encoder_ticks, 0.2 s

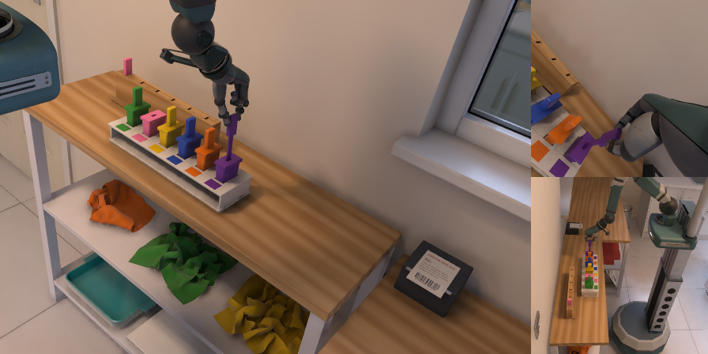R joints 10 49 125 -33 -14, 528 -74 212, 3 -16 -99, 100 3 2, 9, tips 15 30 124, 15 63 125, 6 45 64. Torso joints 936. Camera -194 -680 737, 67 46 -58, 64 -75 15
2159,2601,3472,1672,1884,9,15,30,124,15,63,125,6,45,64,936

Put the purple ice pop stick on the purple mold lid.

2161,2611,3470,1660,1869,0,15,46,119,18,46,119,6,46,63,936
